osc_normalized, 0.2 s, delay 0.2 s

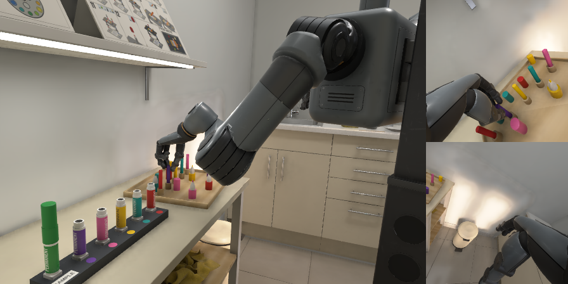R 380 -424 282, 0 -1 -100, 100 -1 0, 96, tips 17 -13 122, 29 106 123, 6 107 125, -18 107 121. L 562 215 88, 13 6 -99, -96 -23 -14, 10, tips 18 -33 124, 25 -60 124, 6 -60 122, -13 -40 67. Base. Camera -230 813 358, 69 -70 -18, -71 -71 4

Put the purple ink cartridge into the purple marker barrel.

[0.000, 0.000, 0.000, 0.000, 0.000, 0.000, -1.00, 0.000, 0.000, 0.000, 0.000, 0.000, 0.000, 0.000, 0.000, 0.000, 0.000, 0.000, 0.000, 0.000, 0.000, 0.000, 0.000, 0.000, 0.000, 1.00, 0.006, -0.012, -0.004, -0.001, 0.012, -0.007, 0.000, 0.009, -0.006, 0.000, 0.000, 0.000, 0.000, 0.000, 0.000]
